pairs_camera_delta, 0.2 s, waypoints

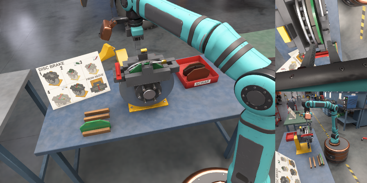R 2 -199 835, 9 74 67, 16 65 -74, 30. Base. Camera 861, -10 -74 -67

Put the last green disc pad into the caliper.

position x=-68 y=+32 z=-13 rotation rx=-0.1 ry=+0.0 rz=-0.1 | base forward=+0 left=+0 turn_left=+0.0
